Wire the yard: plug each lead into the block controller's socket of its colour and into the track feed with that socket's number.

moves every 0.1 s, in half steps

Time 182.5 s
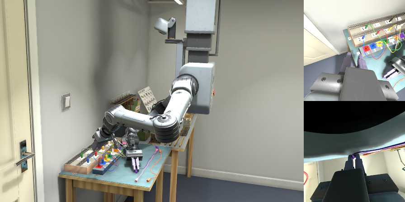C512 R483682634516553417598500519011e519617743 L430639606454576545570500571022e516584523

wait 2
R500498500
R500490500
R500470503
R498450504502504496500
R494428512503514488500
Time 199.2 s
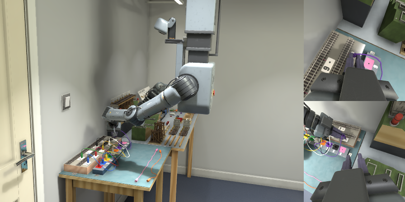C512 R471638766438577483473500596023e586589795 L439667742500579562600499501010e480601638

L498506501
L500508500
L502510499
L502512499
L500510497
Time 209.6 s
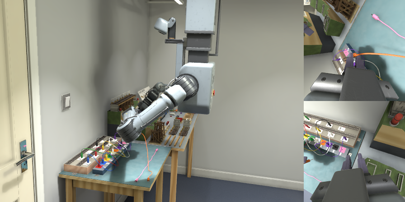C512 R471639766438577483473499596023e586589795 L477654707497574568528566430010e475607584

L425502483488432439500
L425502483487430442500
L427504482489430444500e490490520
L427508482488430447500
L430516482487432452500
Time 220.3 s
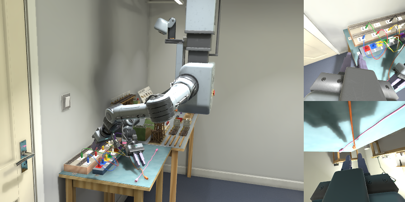C512 R490672628539561431587500549023e505605733 L430638606454577545570500571022e510564521

hold
hold
R502500496
R507502490
R515508474500498500500
R523516461
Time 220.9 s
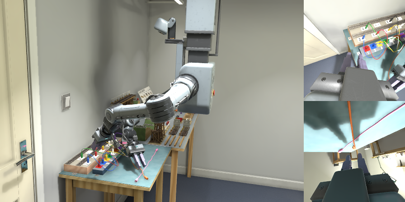C512 R492673626539562432587500549023e505606731 L430638606454577545570500571022e510564521

R526528454
R524536458
R517536470
R508530484e497498480
R502520496500498500500e493490490
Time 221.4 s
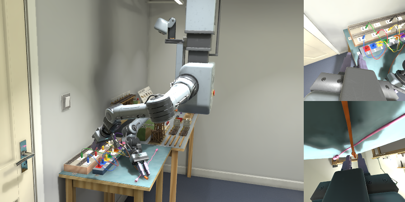C512 R498682616539561432587500550023e507609722 L430638606454577544570500571022e510564521

R500510500e495492496
R500504500e498496501
Re501498502
hold
R500502500500500500478
hold
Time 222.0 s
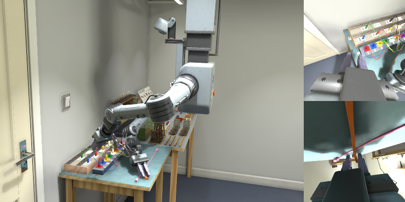C512 R497683616540561432586500550023e506608721 L430638606454577545570500571022e510564521

hold
hold
R503502500
hold
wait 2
R503496500
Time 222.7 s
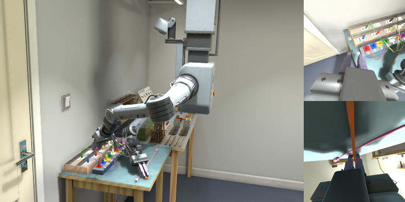C512 R497683616540561432586500550011e506608722 L430638606454577545570500571022e510564521

R503488500
R498466501500502500500
R494444505502504496500
R486420518507514490500
R474402532511526482500
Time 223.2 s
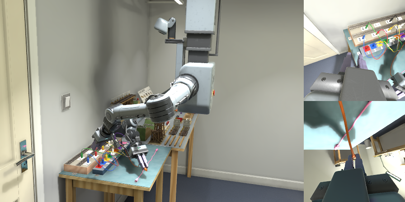C512 R495668619537562431590493543011e504605728 L430638606454577545570500571022e510564521

R458402551517542470500
R446412565522556459500
R440436574524564452500
R438460578525570449500
R435482577522572449500
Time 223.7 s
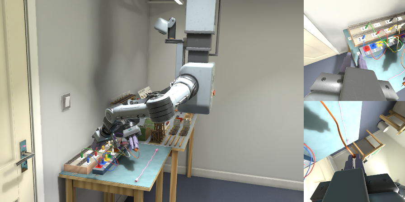C512 R479649638522566428586452483011e506601746 L430638606454577545570500571022e510564521

R435496577519570449500
R434502576516572448500
R432502573515574449500
R433502567512572449500
R431502561509574448500
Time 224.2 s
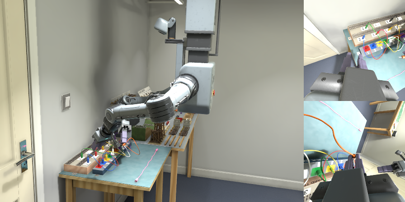C512 R460650658505569428524429433011e512601756 L430638606454577545570500571022e510564521

R428502558506574448500
R429502555506574448500
R427502549504576448500
R426502544500576450500
R425502540499576451500
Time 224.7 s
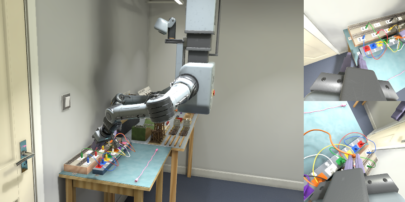C512 R440650672490573433442441444011e511601755 L430638606454577545570500571022e510564521

R423500534497578452500
R421500531494580452500
R424502531493578453500
R424504531491578454500
R425508530488578457500
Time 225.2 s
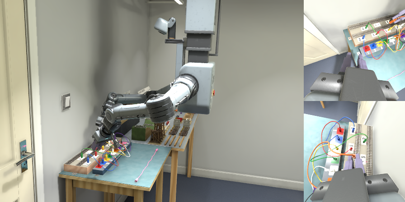C512 R418651680477577441403477509011e504597747 L430638606454577544570500571022e510564521

R433522527490570463500
R443534524490560470500
R462546516492542479500
R477550509496524488500
R488542504499510496500
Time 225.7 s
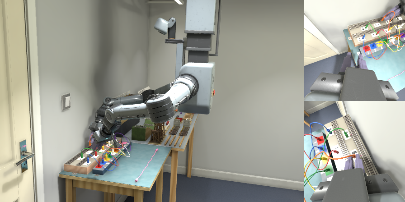C512 R407662684471579446413501549011e499594736 L430638606454577544570500571022e510564521

R496532501
R501520502
R502512499
R500506500
R500504500
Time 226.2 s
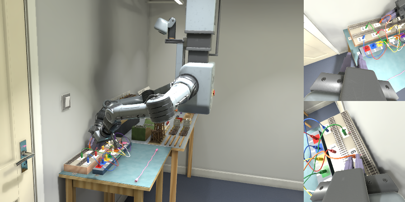C512 R407666684470579446413500549011e498594733 L430638606454577545570500571022e510564521

hold
hold
hold
R500502500499500498500
R501504502498500497500
R498506501
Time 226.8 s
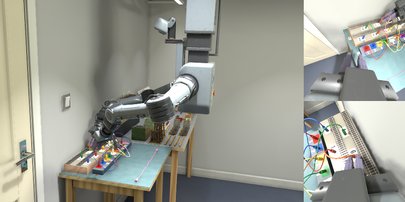C512 R407667685471579446413502549011e498593732 L430638606454577545570500571022e510564521

R500508500
R500508500
R501510502
R501510502502500499500
R503510500
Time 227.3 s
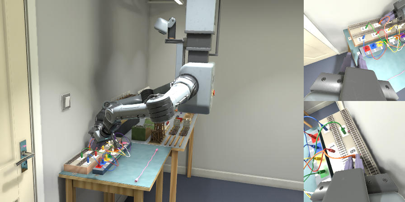C512 R407669685472579446413502549011e497592730 L430638606454577545570500571022e510564521

R503508500
hold
hold
R506516501
R508526501503500498500
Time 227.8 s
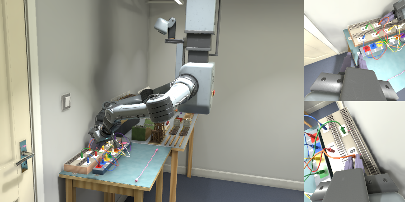C512 R407670685471579446413502549011e497592729 L430638606454577545570500571022e510564521

R510532503504500495500
R512536503
R515534504
R516534505506502495500
hold
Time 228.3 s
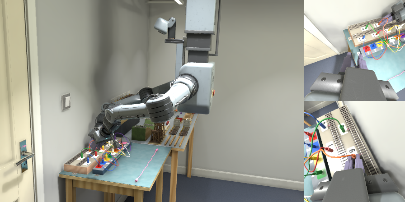C512 R407672685472579445412502548011e495589725 L430638606454577545570500571022e510564521

hold
R512520503505502496500
R507512500503502498500
R504504499
R502498499502502499500
